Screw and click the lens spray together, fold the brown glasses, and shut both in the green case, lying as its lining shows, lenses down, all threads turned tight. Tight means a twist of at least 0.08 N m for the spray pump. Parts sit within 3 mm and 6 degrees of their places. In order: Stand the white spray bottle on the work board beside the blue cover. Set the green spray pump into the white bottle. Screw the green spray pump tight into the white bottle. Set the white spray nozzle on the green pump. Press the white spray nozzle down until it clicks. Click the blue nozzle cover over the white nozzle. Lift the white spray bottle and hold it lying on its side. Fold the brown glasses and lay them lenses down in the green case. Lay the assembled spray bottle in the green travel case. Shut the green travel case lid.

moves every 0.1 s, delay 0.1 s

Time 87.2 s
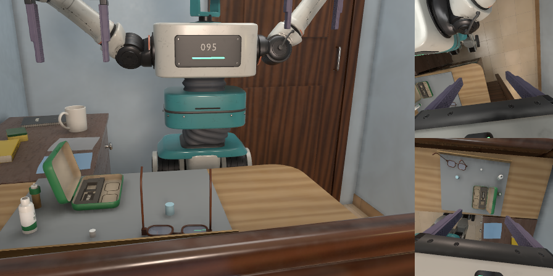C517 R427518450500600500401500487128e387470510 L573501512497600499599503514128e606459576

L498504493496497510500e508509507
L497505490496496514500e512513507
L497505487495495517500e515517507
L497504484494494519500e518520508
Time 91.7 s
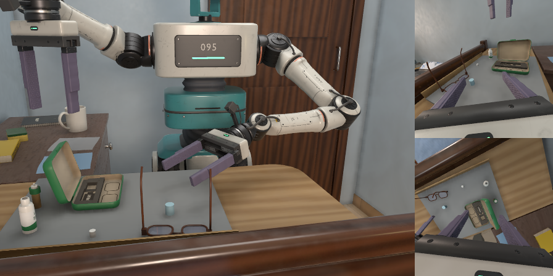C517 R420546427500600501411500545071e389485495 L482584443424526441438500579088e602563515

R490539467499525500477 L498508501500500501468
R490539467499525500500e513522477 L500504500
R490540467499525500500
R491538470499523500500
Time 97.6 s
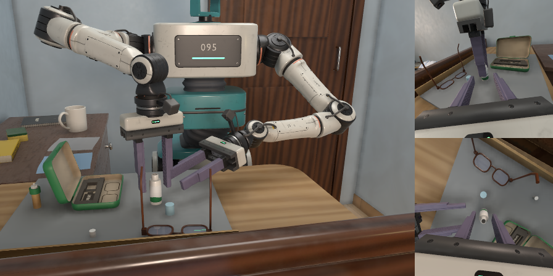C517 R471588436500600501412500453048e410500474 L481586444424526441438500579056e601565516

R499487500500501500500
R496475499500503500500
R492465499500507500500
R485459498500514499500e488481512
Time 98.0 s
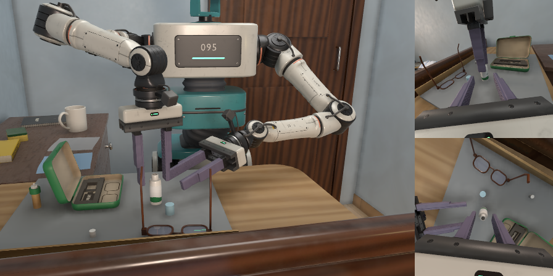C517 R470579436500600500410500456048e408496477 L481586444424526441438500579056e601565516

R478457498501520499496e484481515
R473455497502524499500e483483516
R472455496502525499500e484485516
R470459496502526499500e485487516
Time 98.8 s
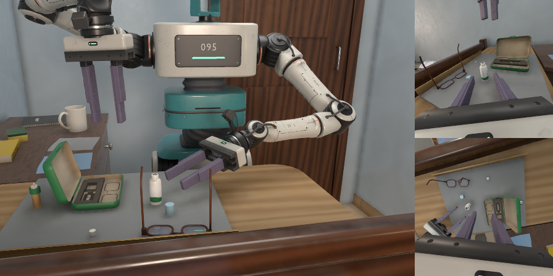C517 R444546433506600503404505526044e392487490 L481586444424525441438500579056e601565516

R450502493503526500500e483505513 L500500500
R451510494503525500500e484507512
R454519495503525500500e484512511
R457528495503525500500e486514508
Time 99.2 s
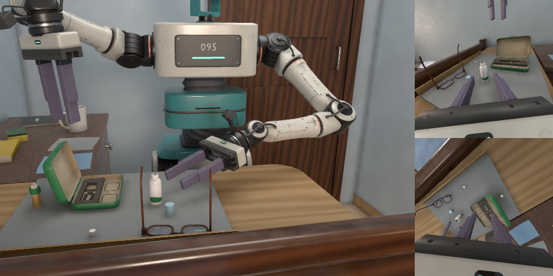C517 R422549430508600505421504562044e384490496 L481586444424526441438500579056e601565516

R461533495503525500500
R468536496502521500500
R476538497502516501500
R487538499501510501500e493520501
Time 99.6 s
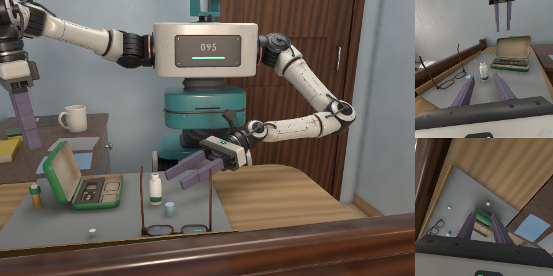C517 R406564429511599506447501585044e380497497 L481586444424526441438500579056e601565516

R497536501500504500500e494518501
R502528502500501500500
R503519501
R502512500
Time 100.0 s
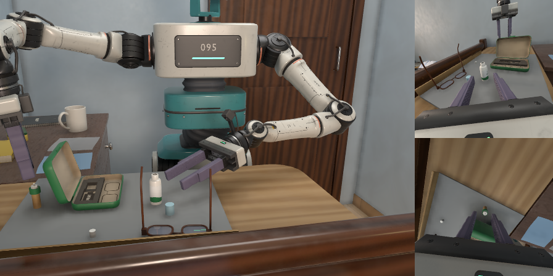C517 R405578429511599506453500588044e379503497 L481586444424526441438500579056e601565516

R500506500
R500502501
hold
R500500500
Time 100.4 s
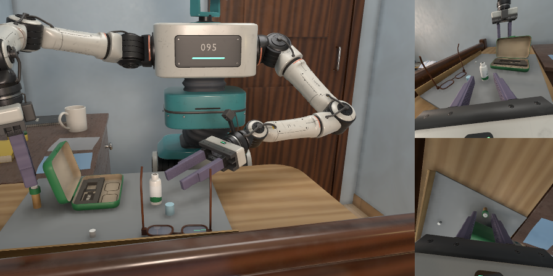C517 R405580429511599506453500588044e378504497 L481586444424526441438500579056e601565516

hold
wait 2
R500501501 L496501498
R500503502 L492502494
R500507503 L486504489
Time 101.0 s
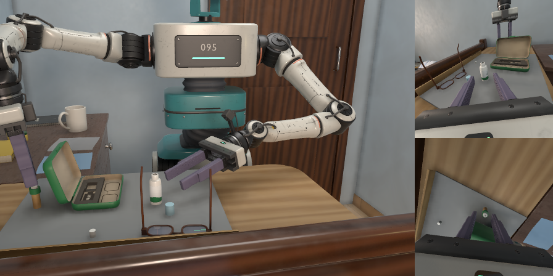C517 R405581429511599506453500588044e378504497 L480587443424526441438500579056e599565515

R500511503 L481506486
R501513502 L480506485500500499500
R501512501 L482505487
R501509501 L488504491
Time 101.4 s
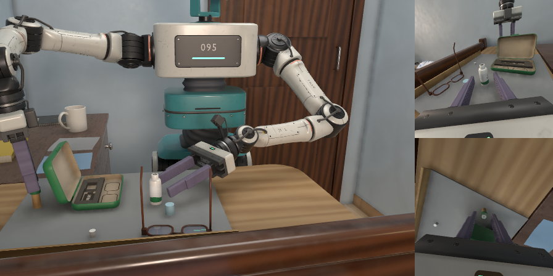C517 R405585430511599506453500588044e378506497 L472589437424526441438500579056e590566509

R501506501 L493502495
L497501498
hold
L500500500
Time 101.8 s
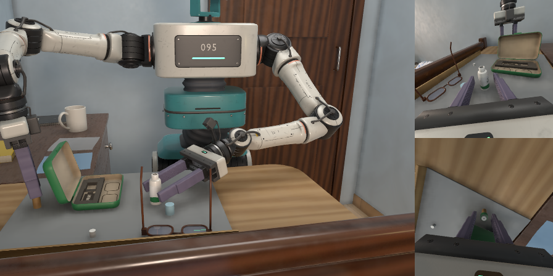C517 R405588431511599506453500588044e378506497 L469590435424526441438500579056e588567508

R500500500499500500476 L500500500500500500466
hold
hold
hold
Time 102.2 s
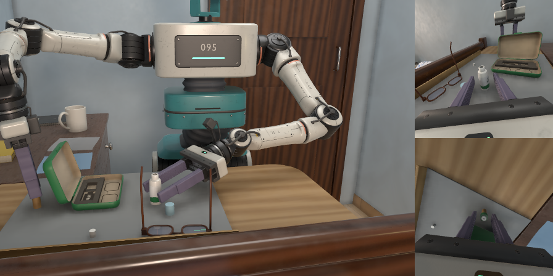C517 R405588431511599505453500588044e377506498 L469590435424526441438500579056e588567508

hold
hold
hold
R500500500500500500497
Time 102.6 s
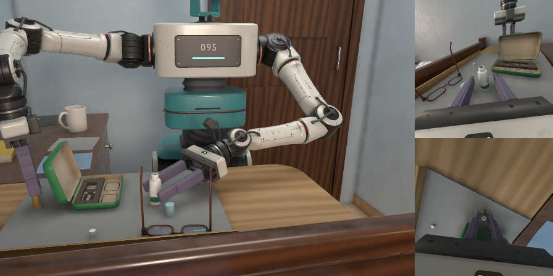C517 R405588431511599505453500588022e377506498 L469590435424526441438500579039e588567508

hold
hold
hold
L500500500500500500496
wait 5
R500495500
R500488500
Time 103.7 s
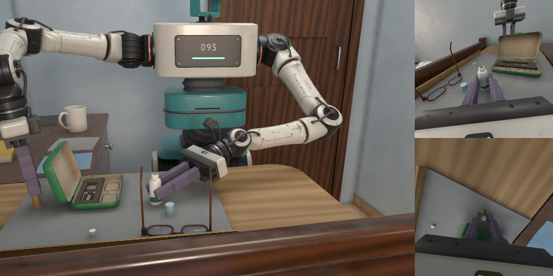C517 R405588431511599505453500588022e377506498 L469590435424526441438500579026e588567508

R500477500
R500469500
R500462499500498500500
R500459500500494501500e504484500
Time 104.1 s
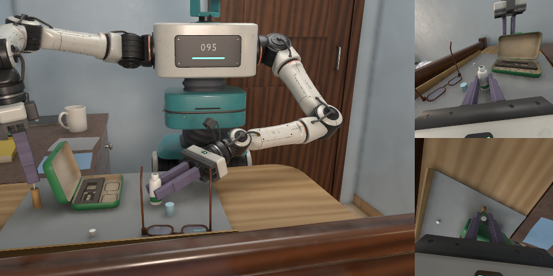C517 R405576431511599505453501588022e377503499 L469590435424526441438500579026e588567508

R501456500500487501500e507482497
R504455500499480501500e508483496
R515464501499475501500
R528475503499473501500
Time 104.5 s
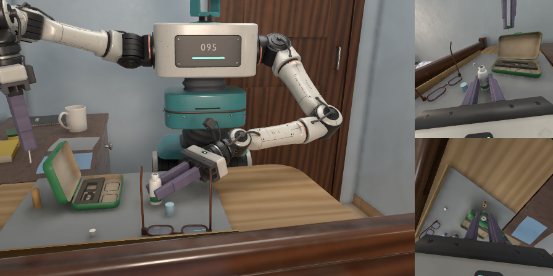C517 R407557431508600506433501575022e380495498 L469590435424526441438500579026e588567508

R540488504500472501500
R549496504500472501500
R552501504500473501500
R553501504500473500500e524491482
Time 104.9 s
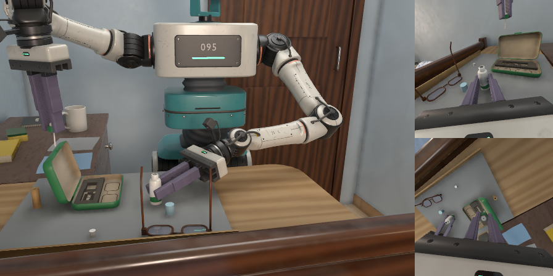C517 R426552432503600508408500540022e388492491 L469590435424526441438500579026e588567508

R553501504501472500500e527492481
R552503504501472500500e529494480
R550510504501472500500e529498481
R547516504501473500500e530503481
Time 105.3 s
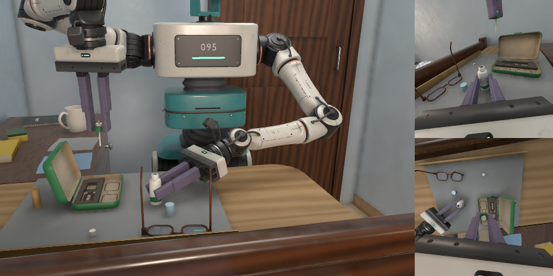C517 R449553434499600509400499497022e401489482 L469590435424526441438500579026e588567508

R544522504502474499500e529507482
R540525503502476499500
R529523502501482499500
R518518501500489499500
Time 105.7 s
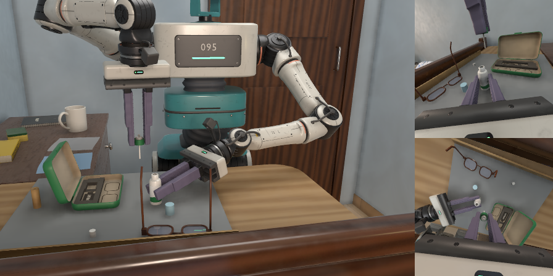C517 R467563436495599511408499460022e413493475 L469590435424526441438500579026e588567508

R508511501500495499500
R503506500500498500500
hold
R499501500
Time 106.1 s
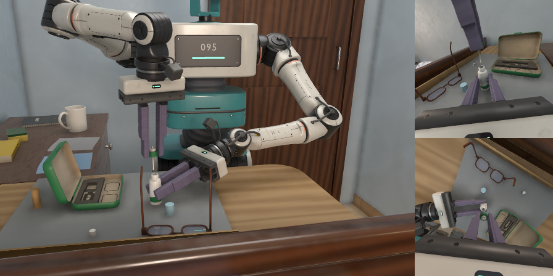C517 R471568436494599511412500453022e415495474 L469590435424526441438500579026e588567508

hold
hold
hold
R501500500
R501501501
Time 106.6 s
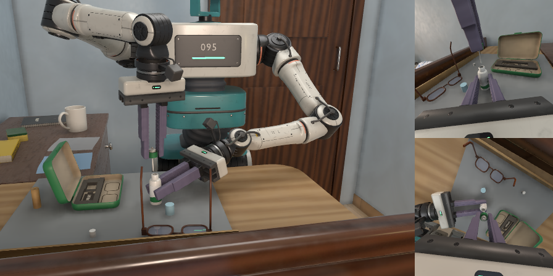C517 R471568436494599511412500453022e415495474 L469590435424526441438500579026e588567508

hold
R501502501
R501504501
R500508500
